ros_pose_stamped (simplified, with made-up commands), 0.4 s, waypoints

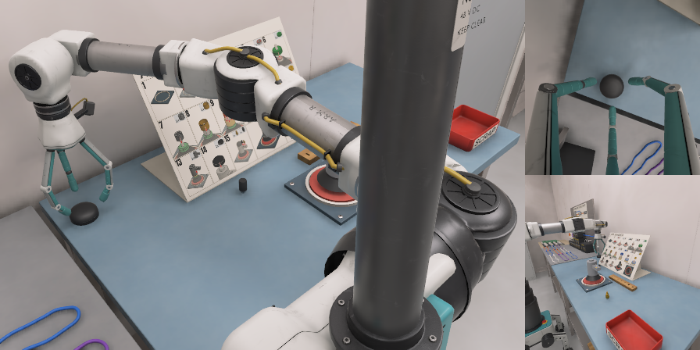R 716 6 49, 0 0 -100, -99 10 0, 70, tips 0 -42 199, 36 21 200, -36 21 199. Base. Camera -104 225 705, 59 -52 -62, -66 -75 -1
pose: {position: {x: 0.7161, y: 0.0062, z: 0.0487}, orientation: {x: -0.669, y: 0.743, z: 0.001, w: 0.001}}
gripper: {position: 0.0703}
thumb: {thumb_x: 0.0000, thumb_y: -0.0418, thumb_z: 0.1995}
index: {index_x: 0.0359, index_y: 0.0210, index_z: 0.1995}
middle: {middle_x: -0.0358, middle_y: 0.0206, middle_z: 0.1993}
base: {forward: 0.0000, left: 0.0000, turn_left: 0.000}

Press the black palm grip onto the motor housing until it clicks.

pose: {position: {x: 0.7159, y: 0.0085, z: 0.0417}, orientation: {x: -0.669, y: 0.743, z: 0.001, w: 0.001}}
gripper: {position: 0.0711}
thumb: {thumb_x: 0.0000, thumb_y: -0.0420, thumb_z: 0.1995}
index: {index_x: 0.0362, index_y: 0.0213, index_z: 0.1996}
middle: {middle_x: -0.0364, middle_y: 0.0212, middle_z: 0.2000}
base: {forward: -0.0001, left: 0.0001, turn_left: 0.000}
